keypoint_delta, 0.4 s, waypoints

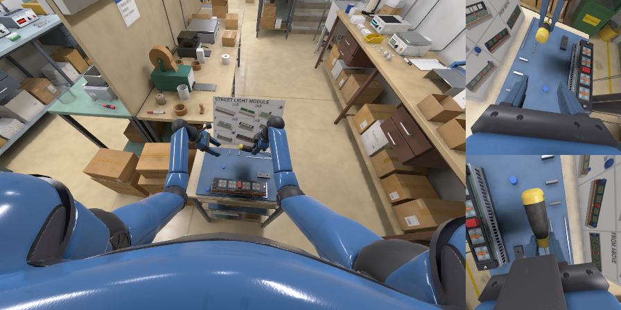R 119 717 485, -31 95 3, 10 0 100, 23. L -82 686 472, 70 71 -5, 2 -9 -100, 60. Base. Camera 845, 0 84 54, 100 0 0

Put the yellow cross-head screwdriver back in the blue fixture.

R516560541570513517565513471 L427521469431553509391558503
